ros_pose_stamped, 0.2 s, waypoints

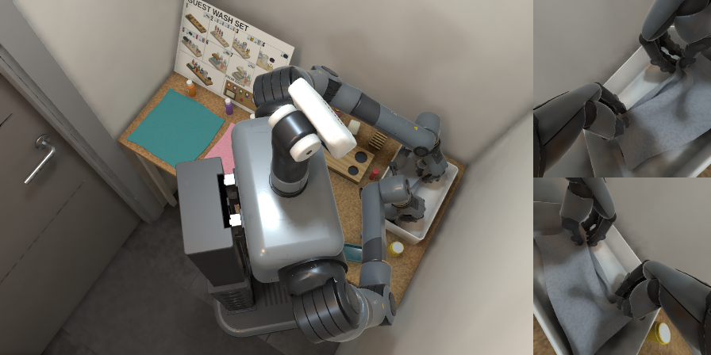R 463 66 53, -14 5 -99, 93 -33 -14, 2, tips 14 42 121, 24 58 124, 6 62 127, -13 52 121. L 561 177 51, -10 11 -99, -61 78 15, 1, tips 22 -47 120, 25 -66 126, 6 -64 124, -14 -59 121. Base. Camera -35 -268 1408, 6 35 -93, 99 -17 0
right_pose: {position: {x: 0.4628, y: 0.0659, z: 0.0532}, orientation: {x: -0.816, y: -0.574, z: 0.041, w: 0.059}}
right_gripper: {position: 0.0016}
right_thumb: {thumb_x: 0.0137, thumb_y: 0.0418, thumb_z: 0.1211}
right_index: {index_x: 0.0245, index_y: 0.0580, index_z: 0.1243}
right_middle: {middle_x: 0.0056, middle_y: 0.0619, middle_z: 0.1267}
right_ring: {ring_x: -0.0130, ring_y: 0.0518, ring_z: 0.1214}
left_pose: {position: {x: 0.5611, y: 0.1774, z: 0.0510}, orientation: {x: 0.326, y: -0.943, z: -0.068, w: 0.027}}
left_gripper: {position: 0.0014}
left_thumb: {thumb_x: 0.0218, thumb_y: -0.0468, thumb_z: 0.1196}
left_index: {index_x: 0.0252, index_y: -0.0656, index_z: 0.1260}
left_middle: {middle_x: 0.0056, middle_y: -0.0638, middle_z: 0.1237}
left_ring: {ring_x: -0.0136, ring_y: -0.0585, ring_z: 0.1214}
base: {forward: 0.0000, left: 0.0000, turn_left: 0.000}

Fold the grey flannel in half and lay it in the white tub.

right_pose: {position: {x: 0.4735, y: 0.0556, z: 0.0419}, orientation: {x: -0.816, y: -0.574, z: 0.041, w: 0.060}}
right_gripper: {position: 0.0000}
right_thumb: {thumb_x: 0.0207, thumb_y: 0.0684, thumb_z: 0.1078}
right_index: {index_x: 0.0229, index_y: 0.0404, index_z: 0.1161}
right_middle: {middle_x: 0.0056, middle_y: 0.0463, middle_z: 0.1193}
right_ring: {ring_x: -0.0133, ring_y: 0.0518, ring_z: 0.1206}
left_pose: {position: {x: 0.5725, y: 0.1682, z: 0.0401}, orientation: {x: 0.325, y: -0.943, z: -0.068, w: 0.027}}
left_gripper: {position: 0.0000}
left_thumb: {thumb_x: 0.0208, thumb_y: -0.0660, thumb_z: 0.1090}
left_index: {index_x: 0.0232, index_y: -0.0394, index_z: 0.1159}
left_middle: {middle_x: 0.0056, middle_y: -0.0581, middle_z: 0.1213}
left_ring: {ring_x: -0.0139, ring_y: -0.0587, ring_z: 0.1208}
base: {forward: 0.0001, left: 0.0000, turn_left: 0.000}
